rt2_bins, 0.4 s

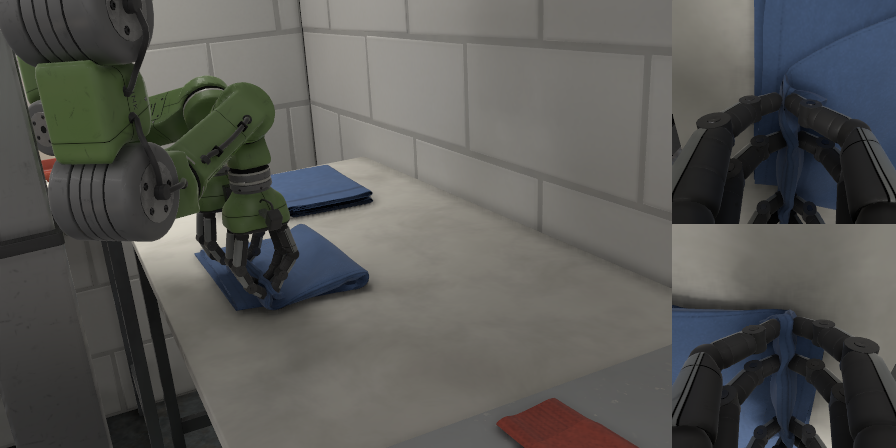R 198 -74 39, 0 1 -100, -100 -1 0, 5, tips 18 -8 144, 18 13 147, -18 9 146, -18 -9 145. L 191 58 39, 0 0 -100, 100 1 0, 0, tips 18 7 147, 18 -9 147, -18 -2 144, -18 18 144. Base. Camera -105 -977 452, 41 85 -33, 88 -46 -9

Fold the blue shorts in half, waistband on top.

0 123 126 126 128 128 128 255 128 128 128 128 128 128 128 128 128 128 128 128 126 126 126 128 128 128 255 128 128 128 128 128 128 128 128 128 128 128 128 128 128 128
